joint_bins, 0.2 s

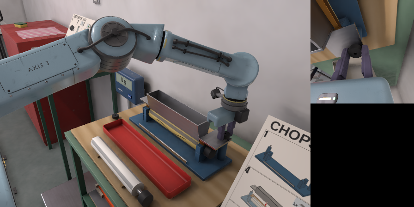R joints -1 72 -45 50 21 85 38, 735 -172 117, 0 0 -100, 99 -10 0, 26. Torso joints 579. Base. Camera 213 -495 533, 53 69 -49, 79 -61 1

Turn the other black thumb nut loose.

132 121 149 133 111 117 53 0 128 128 128 128
